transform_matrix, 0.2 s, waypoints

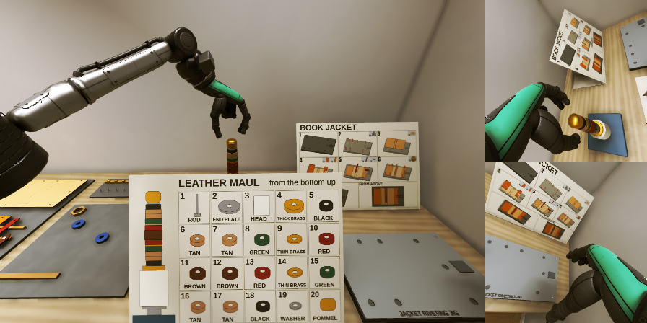R 379 -425 251, 0 0 -100, 97 -26 -1, 96, tips 15 -12 123, 21 106 124, 4 106 125, -13 107 122, -28 104 102. L 638 73 290, 0 1 -100, -57 82 1, 55, tips 15 -12 124, 24 -82 125, 7 -82 125, -10 -40 66, -21 -39 59. Base. Camera 158 6 467, 87 6 -49, 7 -100 -1
right matrix: 0.261 0.965 -0.005 0.379 0.965 -0.261 0.002 -0.425 0.000 -0.005 -1.000 0.251; gripper: 0.096; thumb: 0.015 -0.012 0.123; index: 0.021 0.106 0.124; middle: 0.004 0.106 0.125; ring: -0.013 0.107 0.122; little: -0.028 0.104 0.102
left matrix: -0.819 -0.573 -0.001 0.638 -0.573 0.819 0.009 0.073 -0.004 0.008 -1.000 0.290; gripper: 0.055; thumb: 0.015 -0.012 0.124; index: 0.024 -0.082 0.125; middle: 0.007 -0.082 0.125; ring: -0.010 -0.040 0.066; little: -0.021 -0.039 0.059
base: 0.000 0.000 0.000

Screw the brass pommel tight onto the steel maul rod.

right matrix: 0.260 0.965 -0.004 0.379 0.965 -0.260 0.002 -0.425 0.000 -0.005 -1.000 0.252
left matrix: -0.819 -0.573 -0.002 0.603 -0.573 0.819 0.009 0.082 -0.004 0.008 -1.000 0.317; gripper: 0.056; thumb: 0.015 -0.011 0.125; index: 0.023 -0.082 0.125
